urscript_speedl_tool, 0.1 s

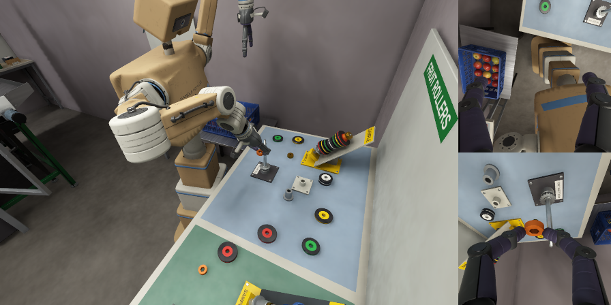R 57 499 583, 36 86 36, -71 0 71, 22, tips 0 -20 145, 0 18 145. L 55 256 991, 0 100 0, -25 0 -97, 126, tips 0 75 146, 0 -74 147. Base. Camera 704, -7 65 76, 99 11 0

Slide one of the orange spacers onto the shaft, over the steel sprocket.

speedl(in_tool([-0.231, 0.080, 0.029, -0.21, -0.02, -0.41]), a=5) # right
rq_move(241) # right
set_thumb([0.000, -0.050, 0.010]) # right
set_index([0.000, 0.058, 0.020]) # right
speedl(in_tool([0.003, -0.002, 0.001, 0.00, 0.00, 0.00]), a=5) # left
rq_move(0) # left
set_thumb([0.000, 0.000, 0.000]) # left
set_index([0.000, 0.000, 0.000]) # left
set_base([0.000, 0.000, 0.00])
